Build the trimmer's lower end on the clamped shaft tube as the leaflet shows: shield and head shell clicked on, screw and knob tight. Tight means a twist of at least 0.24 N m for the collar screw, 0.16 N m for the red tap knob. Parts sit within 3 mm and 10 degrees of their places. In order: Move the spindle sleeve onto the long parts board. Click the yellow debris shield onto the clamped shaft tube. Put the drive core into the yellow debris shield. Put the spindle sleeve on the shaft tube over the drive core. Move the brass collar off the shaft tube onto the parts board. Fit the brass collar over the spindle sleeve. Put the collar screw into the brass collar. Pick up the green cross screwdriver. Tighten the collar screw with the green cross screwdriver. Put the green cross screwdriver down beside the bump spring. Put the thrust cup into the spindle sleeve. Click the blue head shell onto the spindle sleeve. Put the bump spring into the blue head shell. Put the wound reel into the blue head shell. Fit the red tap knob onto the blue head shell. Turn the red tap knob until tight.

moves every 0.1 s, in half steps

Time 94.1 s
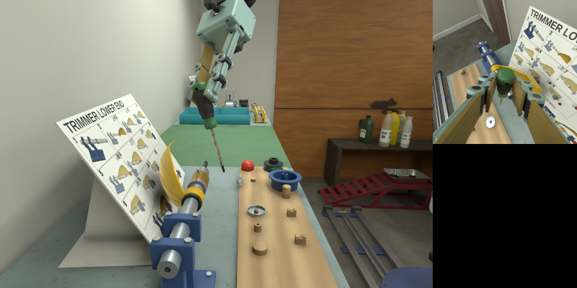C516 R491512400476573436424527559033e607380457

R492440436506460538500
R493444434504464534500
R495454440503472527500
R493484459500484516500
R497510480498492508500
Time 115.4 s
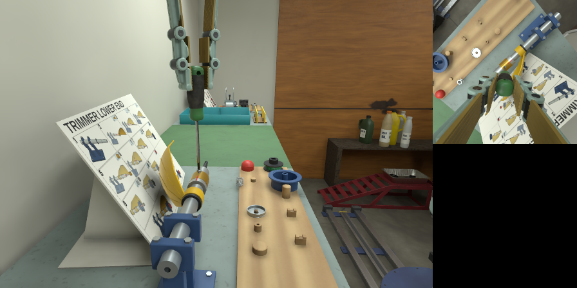C516 R488503380500600500417500445031e598397418

R500512500500516500500
R500508500500544500500
R499508502500568500500
R499508502500576500500
R499508502500578500500
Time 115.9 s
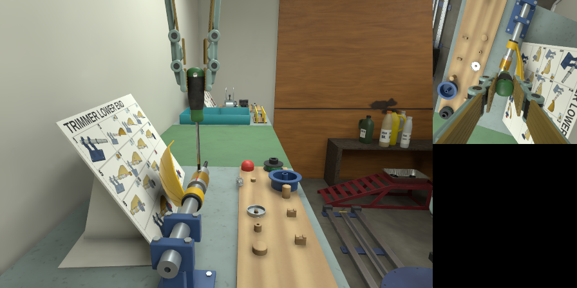C516 R488503380500600500401500487031e598397418

R500508500500578500500
R500508500500578500500
R500508500500580500500
R500508500500580500500
R500508500500578500500
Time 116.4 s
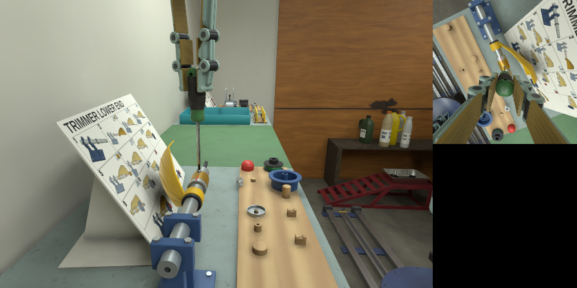C516 R488503380500600500419500559031e598397418

R502508501500578500500
R501508503500578500500
R499508502500578500500
R500508500500578500500
R500508500500578500500
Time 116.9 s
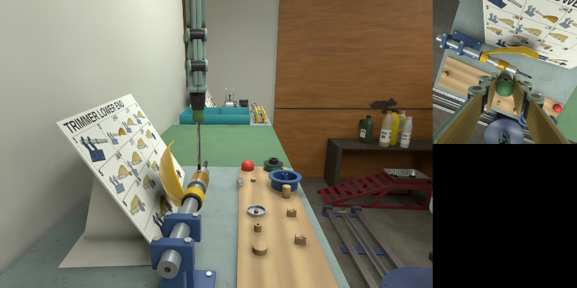C516 R488503380500600500488500599031e598397419

R502508501502580501500
R500508500500580500500
R502508501500578500500
R502508501500578500500
R501508498502578501500
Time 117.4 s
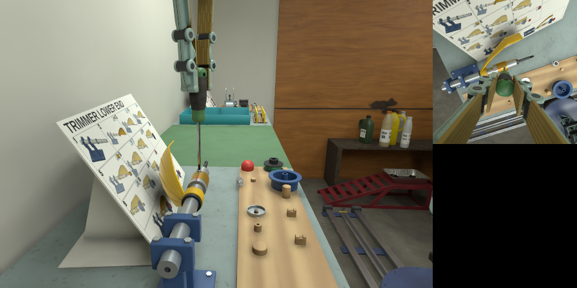C516 R489503380500600500559500580031e598397419

R501508498502578501500
R500508500500568500500
R501508503500548500500
R500508500500534500500
R501508498500528500500
